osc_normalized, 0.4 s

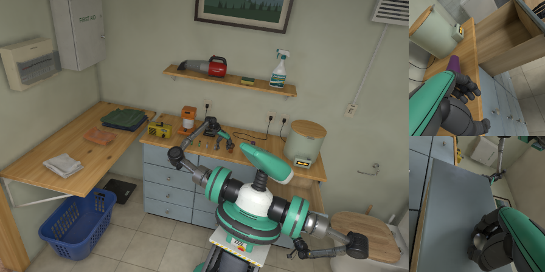R 369 -186 736, 97 25 -5, -19 84 50, 13, tips 16 33 123, 21 60 123, 4 63 122, -13 63 122, -27 64 109. L 484 350 1005, 1 0 -100, -52 86 0, 44, tips 15 -18 125, 21 -76 125, 4 -76 125, -12 -77 121, -28 -78 109. Base. Camera -970 -147 2011, 78 35 -52, 46 -88 10

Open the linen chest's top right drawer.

[-0.002, 0.008, 0.005, 0.000, 0.000, 0.000, 0.24, -0.006, -0.068, 0.009, 0.007, 0.086, 0.018, 0.000, 0.039, 0.019, 0.000, 0.038, 0.000, 0.000, 0.046, 0.000, 0.000, 0.000, 0.000, 0.000, 0.000, 0.000, 0.10, 0.000, 0.000, 0.000, 0.000, 0.000, 0.000, 0.000, 0.000, 0.000, 0.000, 0.000, 0.000, 0.000, 0.000, 0.000, 0.000, 0.000, 0.000]
